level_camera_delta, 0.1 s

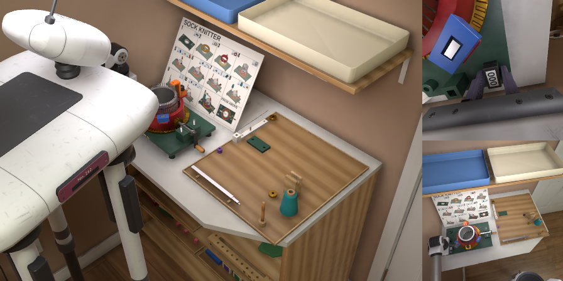R -348 1123 1497, 1 100 0, -75 1 -67, 33. Base. Camera 1179, -1 66 75, 100 2 0

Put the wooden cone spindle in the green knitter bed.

R500489500
